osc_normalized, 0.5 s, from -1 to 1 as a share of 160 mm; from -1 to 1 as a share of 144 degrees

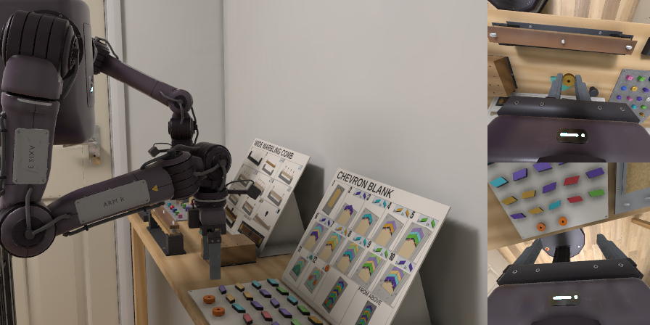R 360 -104 124, 0 0 -100, 0 -100 0, 110. L 350 509 121, 0 0 -100, -15 99 0, 24. Base. Camera 229 -1284 531, 16 97 -17, 99 -17 -1

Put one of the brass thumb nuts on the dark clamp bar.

[0.000, 0.000, 0.000, 0.000, 0.000, 0.000, -1.00, -0.409, 0.481, 0.211, 0.000, 0.003, 0.378, 1.00, 0.000, 0.000, 0.000]
